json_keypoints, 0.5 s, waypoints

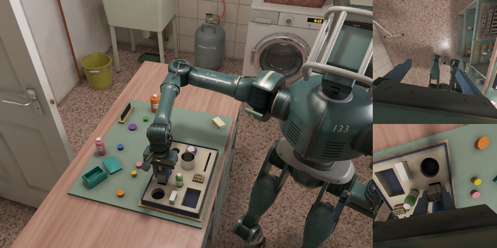R 410 -406 81, 0 0 -100, 34 -94 0, 30. L 363 206 278, 0 0 -100, 0 -100 0, 110. Base. Camera 962 113 1024, -59 -44 -68, -59 81 -1
{"right": {"points": [410.1, -405.9, 200.6, 402.0, -381.7, 80.7, 418.9, -429.3, 80.6]}, "left": {"points": [362.6, 205.6, 398.2, 362.6, 140.6, 278.2, 362.5, 270.6, 278.2]}, "base": [0.0, 0.0, 0.000]}

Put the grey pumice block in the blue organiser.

{"right": {"points": [409.9, -406.1, 196.6, 403.1, -384.8, 76.6, 418.0, -426.8, 76.6]}, "left": {"points": [362.5, 205.7, 398.2, 362.5, 140.7, 278.2, 362.5, 270.7, 278.2]}}
